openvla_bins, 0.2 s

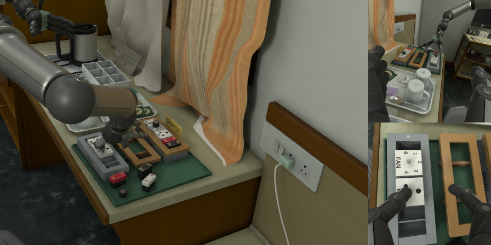R -226 64 1504, -25 36 90, 85 -37 38, 56, tips 0 -37 143, 23 103 129, 0 37 146, -23 103 129. L -478 -333 1719, 64 50 -59, -75 20 -64, 126, tips 0 76 145, 23 -74 147, 0 -74 147, -23 -74 147. Camera 927, 8 -85 -52

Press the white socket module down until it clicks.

128 128 129 128 128 128 119 128 127 129 128 128 128 128 128 128 128 128 128 128 128 128 128 128 128 255 128 128 128 128 128 128 128 128 128 128 128 128
